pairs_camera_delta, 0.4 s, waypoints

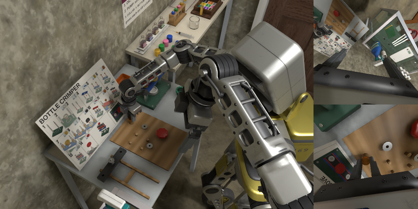R -123 62 1397, 0 63 78, 71 55 -45, 23. L 61 58 730, -29 61 74, 3 78 -63, 110. Base. Camera 1953, 0 -63 -78

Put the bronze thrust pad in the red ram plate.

R: position x=+11 y=-148 z=-36 rotation rx=+0.0 ry=-0.1 rz=+0.0 grip=-10 | L: position x=+0 y=+0 z=+0 | base forward=+0 left=+0 turn_left=+0.0
